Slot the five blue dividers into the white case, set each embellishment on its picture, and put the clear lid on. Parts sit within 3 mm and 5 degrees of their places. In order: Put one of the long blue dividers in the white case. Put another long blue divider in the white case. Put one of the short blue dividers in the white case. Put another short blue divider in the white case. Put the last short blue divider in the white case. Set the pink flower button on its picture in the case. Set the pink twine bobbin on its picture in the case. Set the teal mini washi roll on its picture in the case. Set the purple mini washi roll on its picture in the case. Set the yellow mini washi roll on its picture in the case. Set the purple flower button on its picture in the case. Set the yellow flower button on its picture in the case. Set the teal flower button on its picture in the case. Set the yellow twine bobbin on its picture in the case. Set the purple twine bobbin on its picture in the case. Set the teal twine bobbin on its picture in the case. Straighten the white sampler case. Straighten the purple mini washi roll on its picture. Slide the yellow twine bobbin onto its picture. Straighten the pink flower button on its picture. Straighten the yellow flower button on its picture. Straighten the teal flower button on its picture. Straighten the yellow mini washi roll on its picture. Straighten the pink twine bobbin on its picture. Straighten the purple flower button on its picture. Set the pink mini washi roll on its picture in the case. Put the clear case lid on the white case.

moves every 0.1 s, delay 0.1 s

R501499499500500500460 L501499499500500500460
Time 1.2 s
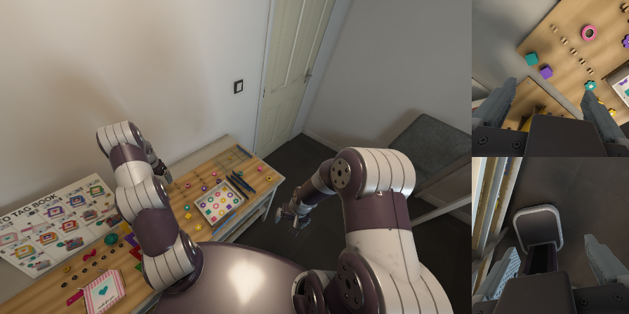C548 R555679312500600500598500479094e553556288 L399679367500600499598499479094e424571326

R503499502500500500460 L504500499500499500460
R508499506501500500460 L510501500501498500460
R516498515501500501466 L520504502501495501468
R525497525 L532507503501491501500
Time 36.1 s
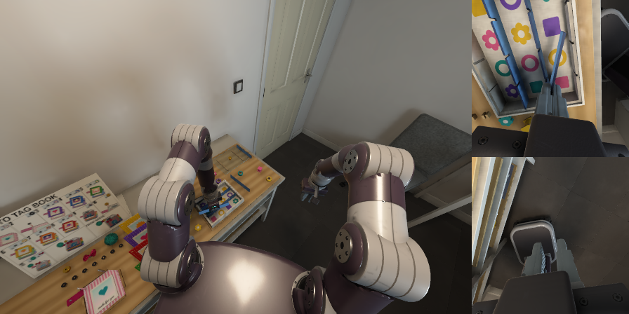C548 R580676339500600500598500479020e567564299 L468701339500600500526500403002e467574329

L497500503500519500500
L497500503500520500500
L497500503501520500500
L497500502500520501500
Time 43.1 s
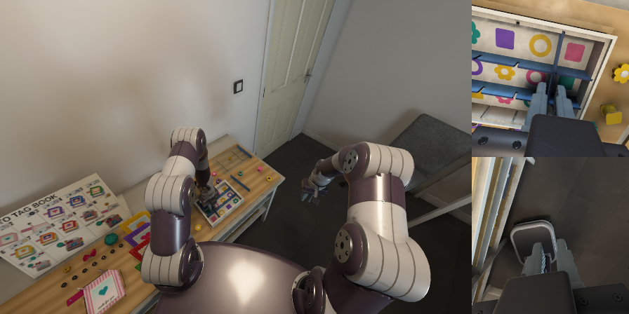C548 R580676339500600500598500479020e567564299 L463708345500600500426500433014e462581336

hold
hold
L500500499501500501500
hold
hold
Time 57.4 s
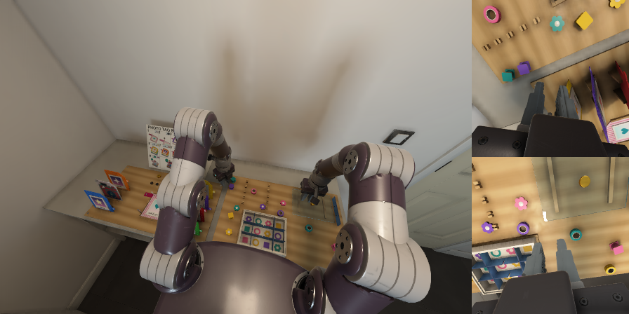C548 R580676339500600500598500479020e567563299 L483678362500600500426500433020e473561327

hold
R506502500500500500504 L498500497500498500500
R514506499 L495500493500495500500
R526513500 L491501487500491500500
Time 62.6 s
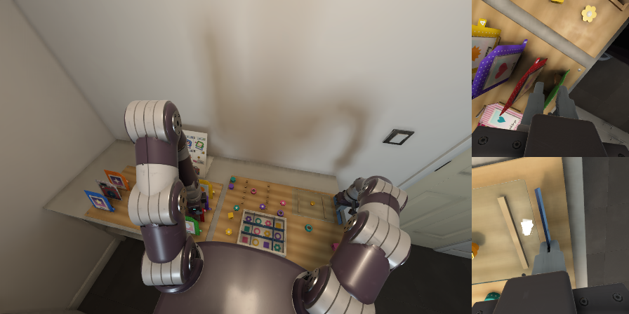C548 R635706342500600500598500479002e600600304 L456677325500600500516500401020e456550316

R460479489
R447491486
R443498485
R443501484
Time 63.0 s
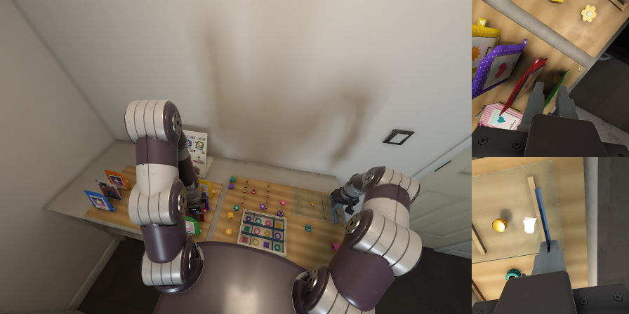C548 R622699339501600500598499479002e593588303 L456677325500600500516500401020e456550317

R444502484
R443502484
R443502484
R443502484
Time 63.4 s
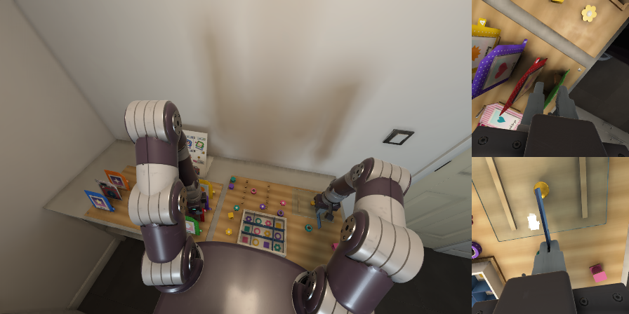C548 R596700331501600500598499479002e579579304 L456677325500600500516500401020e456550317

R443502484
R443502484
R443502484
R444502484500501501500
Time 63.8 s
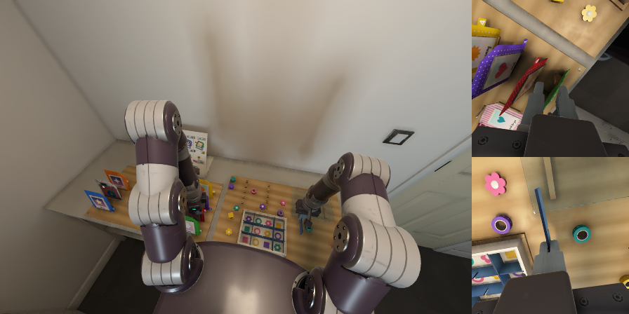C548 R572701325501600500598499479002e564576305 L456677325500600500516500401020e456550317

R443502484
R442502484
R444502485e456501496
R447501486e458502492
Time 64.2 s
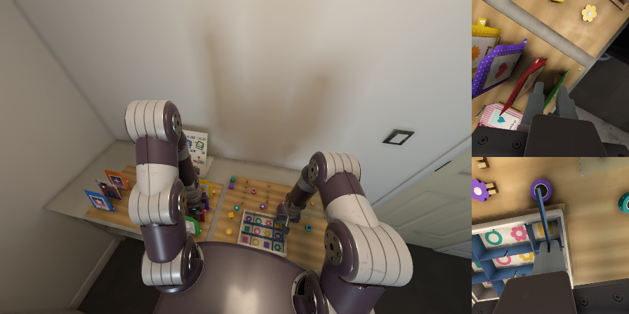C548 R549702319500600500598500478002e547576305 L456677325500600500516500401020e456550316

R452501486e461502491
R465500490e472502493
R478500494e483502494
R490500498e492501496
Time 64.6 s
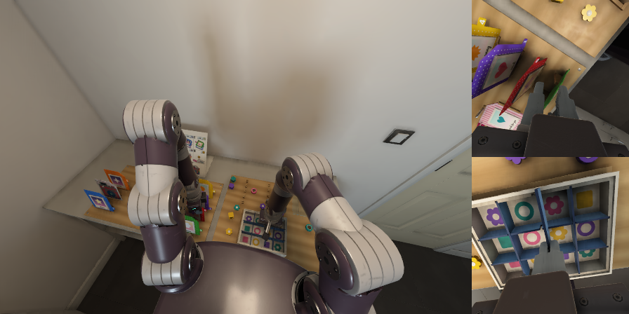C548 R533701314500600500598500478002e535575302 L456676325500600500516500401020e457549316

R497500498e497501499
Re499501500
hold
R500500499
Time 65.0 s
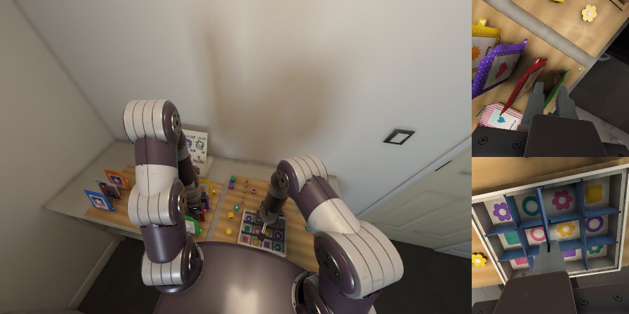C548 R531702314500600500598500478002e534576302 L456676326500600500516500401020e456549316

R501504498
R502508497
R502508498
R501505499
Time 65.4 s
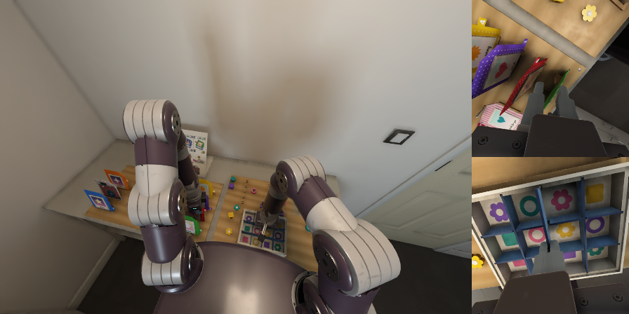C548 R531704314500600500598500478002e534578303 L456676326500600500516500401020e456549316

R502503498
R503502498
R505502498
R506502498
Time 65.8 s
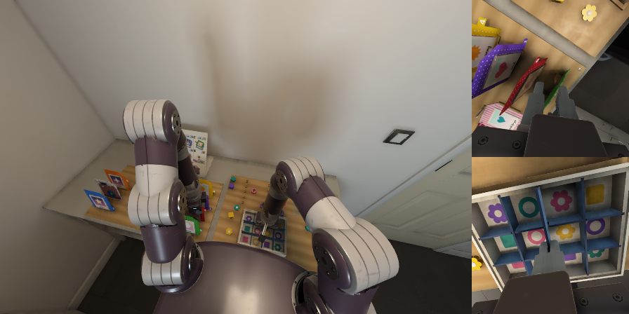C548 R532705314500600500598500478002e535579304 L456676326500600500516500401020e457549316

hold
R503501498
R502501499
R500501499
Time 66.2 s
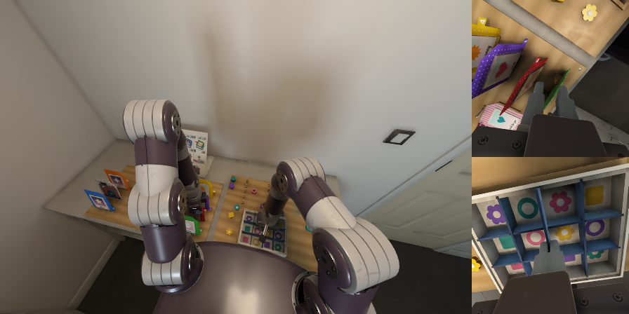C548 R532705314500600500598500478002e536579304 L456676325500600500516500401020e457549316

R500501498
R499501497
R499502498
R500502499
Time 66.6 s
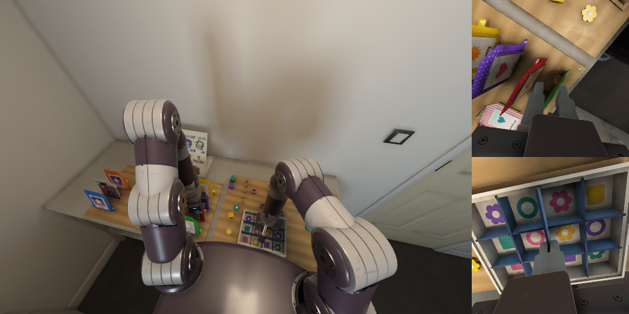C548 R531706313500600500598500478002e534580304 L456676325500600500516500401020e456549316

hold
hold
hold
R500504499e500505497 Le500500501
R500509499e500510497
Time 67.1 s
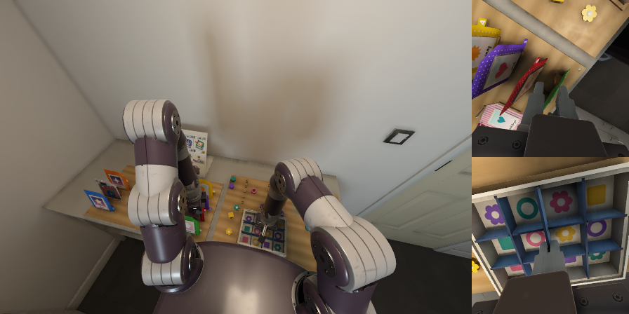C548 R531707313500600500598500478002e534581304 L456676325500600500516500401020e456549316

R500512499e500513498 Le500500503
R500512499e499512501
R500510499e499510501
R501507498e500508499 Le500500502
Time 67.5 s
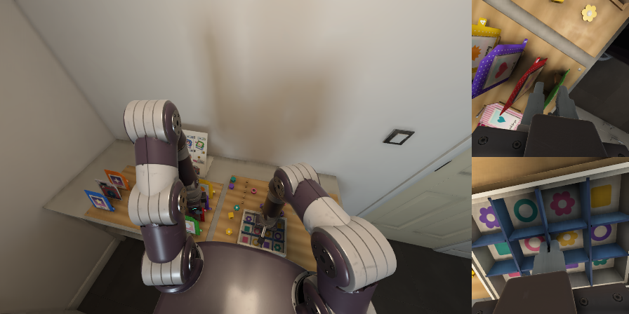C548 R531712313500600500598500478002e534587304 L456676326500600500516500401020e456550316

hold
R500501499
hold
hold
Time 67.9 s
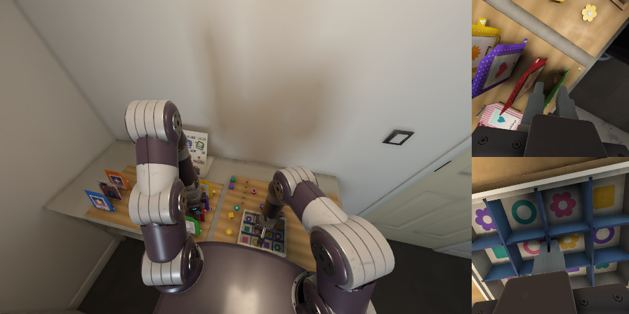C548 R531714314500600500598500478002e534588304 L456677326500600500516500401020e456550317

R500501499501500500512
hold
hold
hold
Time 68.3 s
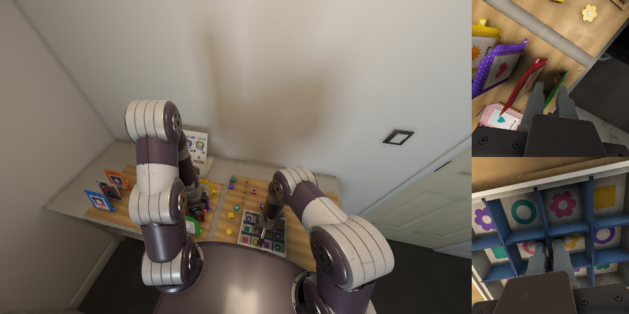C548 R531714313500600500598500478014e534588303 L456677326500600500516500401020e456550317

R501497499
R501488499
R502477500499500500505
R507469507
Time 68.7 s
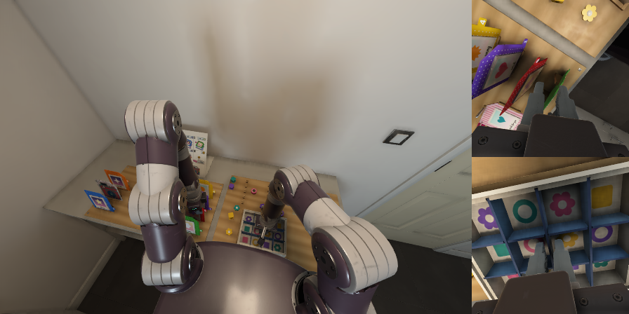C548 R532709313500600500598500478019e535583302 L456677325500600500516500401020e456550317

R514470516
R525482528
R534496537
R538504541
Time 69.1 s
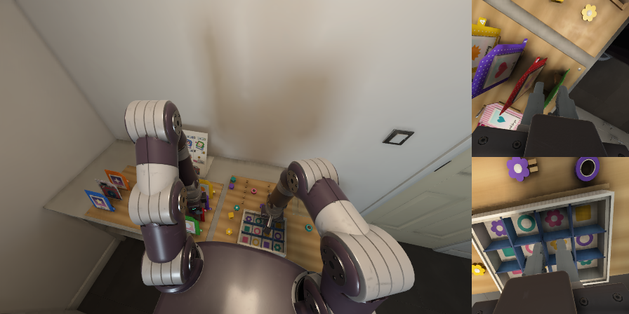C548 R541702325499600500598500478019e544578304 L456677326500600500516500401020e456550317

R538505542
R538504542501500499500
R537504541
R534504537
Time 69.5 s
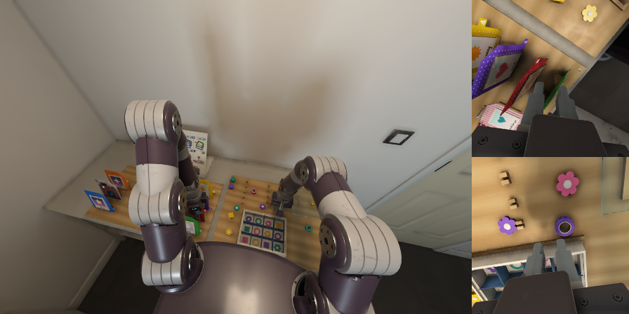C548 R556704342499600499598500478019e554585310 L456677325500600500516500401020e456550316

R531504534
R523503525
R515502516
R507500506
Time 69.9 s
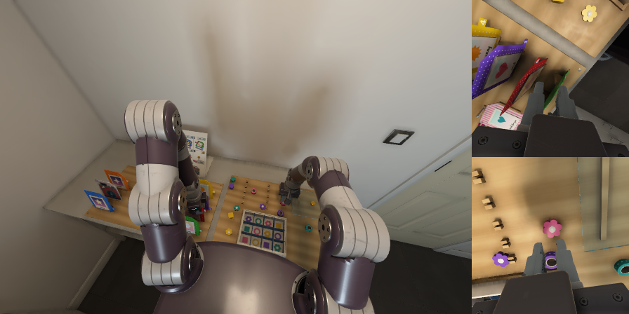C548 R565705352500600499598500478019e559590314 L456677325500600500516500401020e456550316

hold
R500499499
hold
R500501499
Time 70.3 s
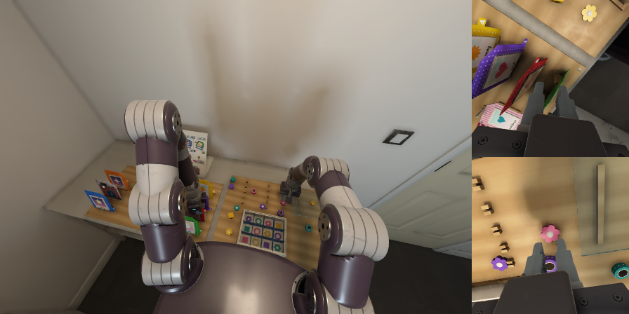C548 R566705354500600500598500478019e560591315 L456677325500600500516500401020e456550316

R500504499
R500510499
R500518500
R500524500
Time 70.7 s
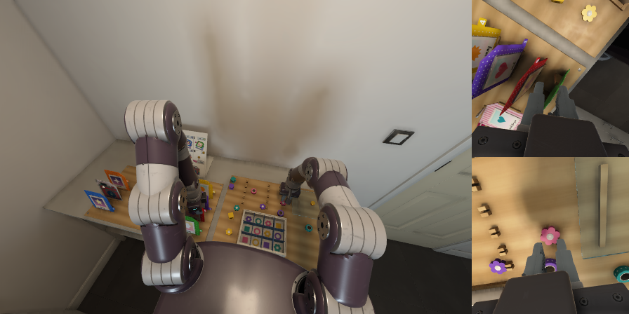C548 R566710354500600500598500478019e560595316 L456677325500600500516500401020e456550316

R500521499
R500515499
R500507499
R500503499
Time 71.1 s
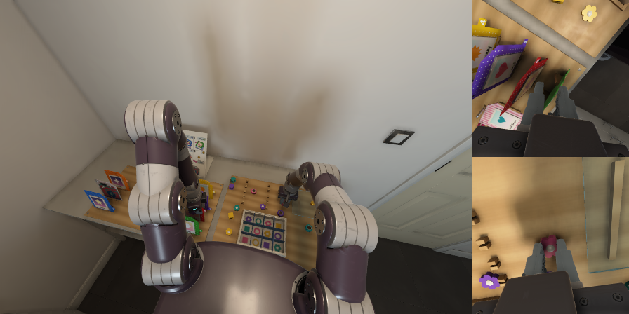C548 R566717354500600500598500478019e560601317 L456677325500600500516500401020e456550316

hold
hold
R500501499500500500481
hold
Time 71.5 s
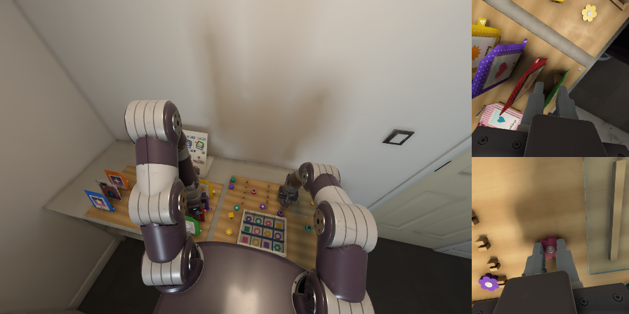C548 R566717354500600500598500478018e561601318 L456677325500600500516500401020e456550317

hold
hold
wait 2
R500494498
R499485498
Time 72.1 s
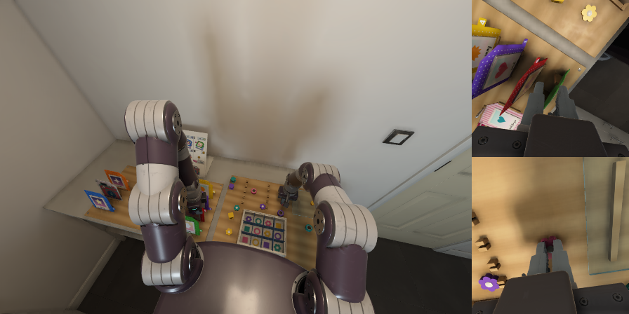C548 R566717354500600500598500478010e561600317 L456677325500600500516500401020e456550317

R499468498
R496459495500501500500
R484467481500503500500
R471484466499504500500
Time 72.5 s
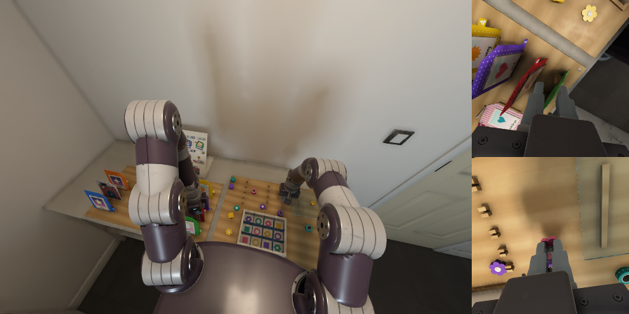C548 R564704353500600501597500477010e558587313 L456677325500600500516500401020e456550316

R464496458499504500500
R462503455499505501500e477490484
R463505456499505501500e476494484
R467505460499504501500
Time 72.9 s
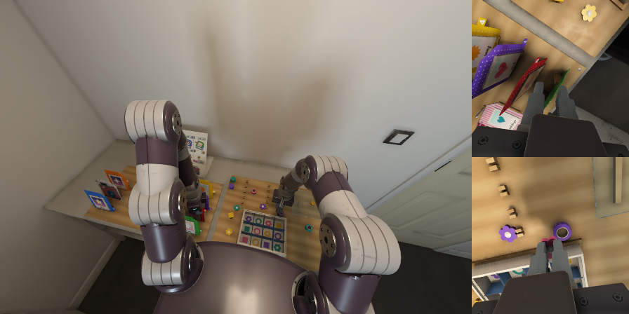C548 R550703336501600500596500470010e549581306 L456676325500600500516500401020e456550316

R475503470500503501500
R484502481
R493501491
hold
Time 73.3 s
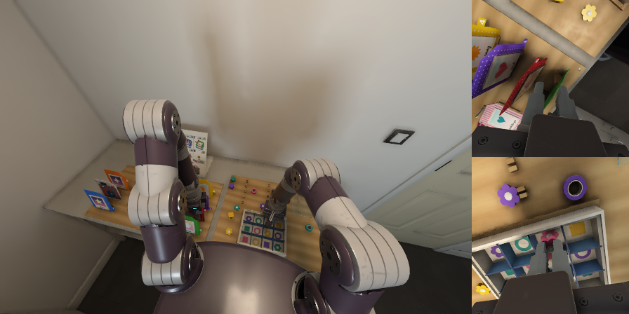C548 R541704326500600501594500467010e544580304 L456676326500600500516500401020e456549316

hold
hold
R500503498
R500508498
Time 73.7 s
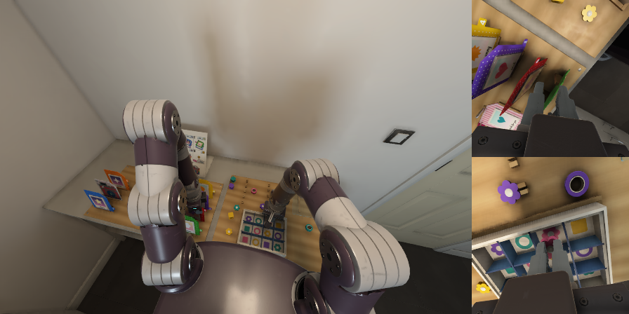C548 R541704325500600500594500467010e543581304 L456676325500600500516500401020e456549316

R500517499
R500523499500501500500
R500521499
R501515499
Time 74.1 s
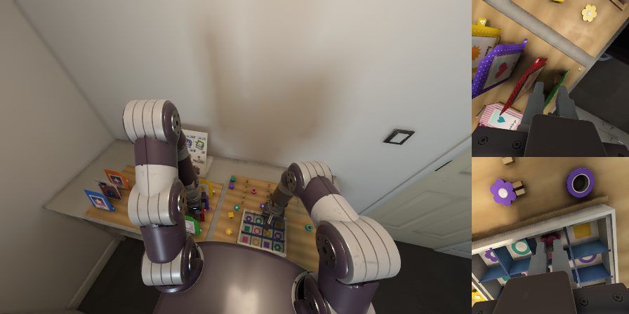C548 R541712325500600499594500466010e543588307 L456676325500600500516500401020e456549316

R501508499
R500503499
hold
R500500499
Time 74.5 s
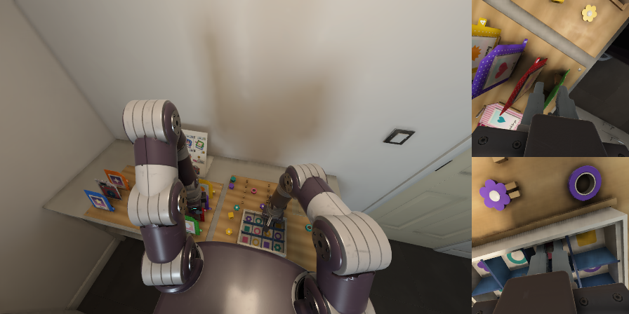C548 R541715325500600500594500466010e543590308 L456676325500600500516500401020e456549316

hold
hold
R501500499500500500510
R501500499500500500503
R500492499
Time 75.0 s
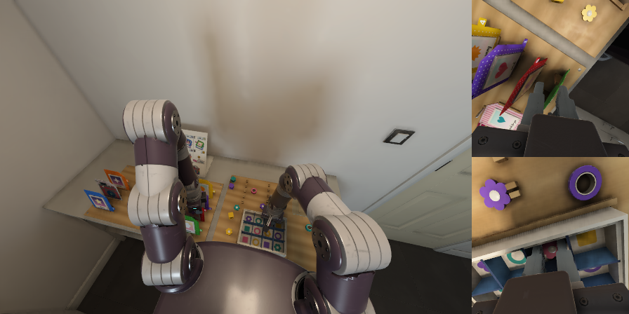C548 R541715325500600500594500466015e543590308 L456676325500600500516500401020e456549316

R500477499
R506466497500498500526
R518464492500496500500
R533473487500494500500
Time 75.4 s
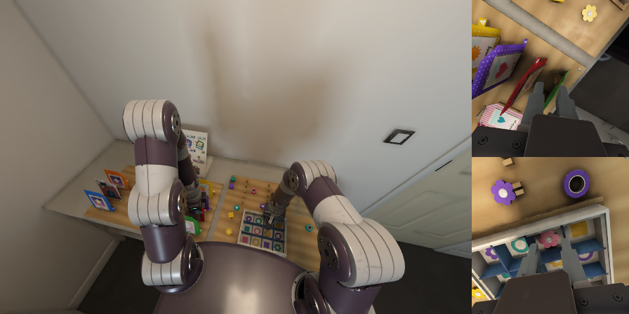C548 R544703324500600500595500469039e546579303 L456676325500600500516500401020e456549316

R547489482500493500500
R555500479499492499500
R556503478499492499500
R556503478500492499500
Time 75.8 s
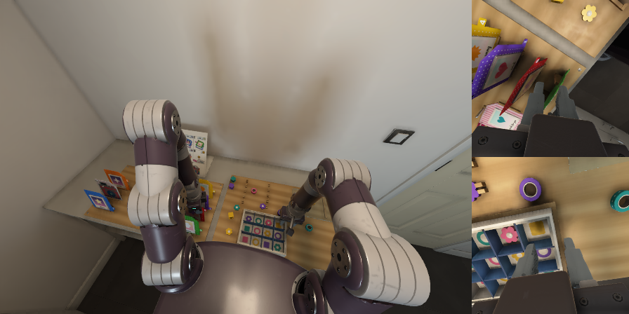C548 R564701317500600500598500480039e561576300 L456676326500600500516500401020e456549316

R556503477500492499500
R556502477500491499500e542504483
R557502477500491499500e540505479
R556502478500492499500
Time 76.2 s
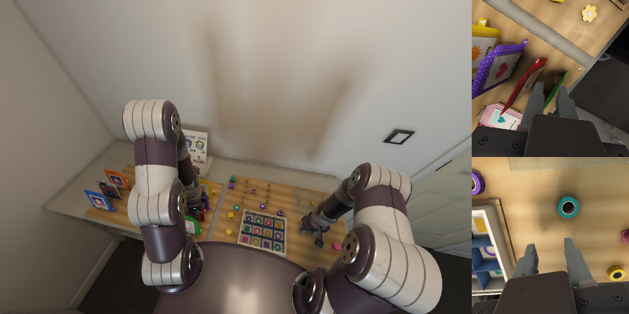C548 R587702308499600500600501492039e579577294 L456676326500600500516500401020e456549315

R557503477499492499500
R555503478499492499500
R551502479500493499500
R541502483500494499500
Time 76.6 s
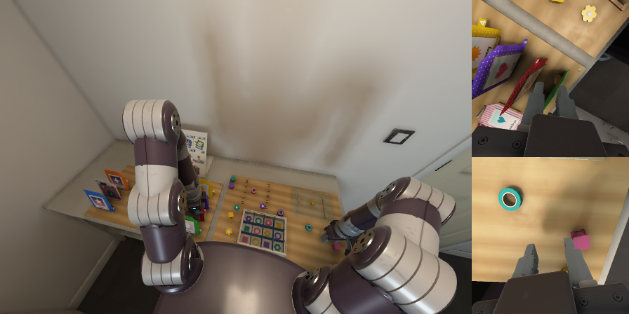C548 R607704301499600500600501502039e591579288 L456676326500600500516500401020e456549316

R529501487500496499500
R516500492499498498500
hold
hold
